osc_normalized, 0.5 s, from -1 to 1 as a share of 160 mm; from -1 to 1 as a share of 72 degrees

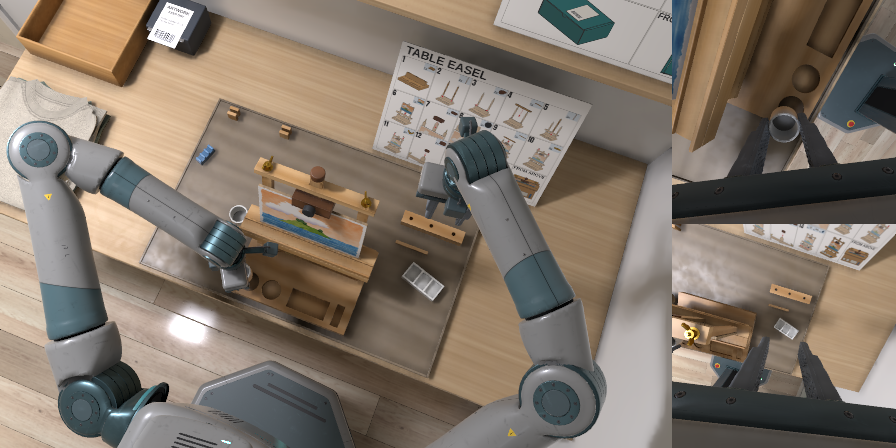R 624 -168 366, 0 0 -100, 21 -98 0, 44. L 405 180 83, 0 1 -100, -80 -61 -1, 43. Camera 235 -135 1455, 25 12 -96, 43 -90 0

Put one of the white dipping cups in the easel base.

[-0.002, 0.002, 0.001, 0.000, 0.000, 0.000, 0.31, -0.014, -0.035, -0.014, 0.002, 0.001, -0.013, 0.49]
